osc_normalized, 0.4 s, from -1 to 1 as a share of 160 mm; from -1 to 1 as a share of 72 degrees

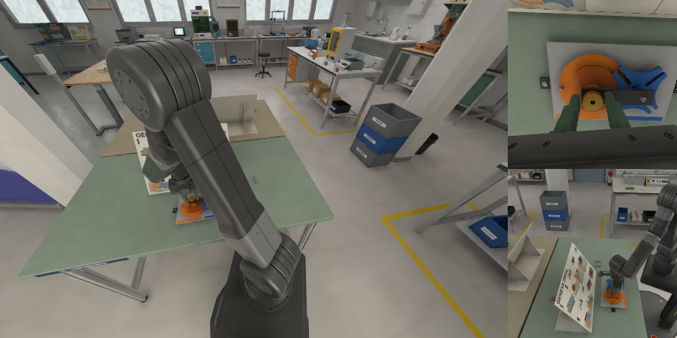R 288 361 73, 0 0 -100, 49 -87 0, 35. Base. Camera -89 17 674, 70 13 -70, 19 -98 0

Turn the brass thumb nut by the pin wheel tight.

[-0.003, 0.002, -0.005, -0.001, 0.000, -0.160, 1.00, 0.000, 0.000, 0.000]
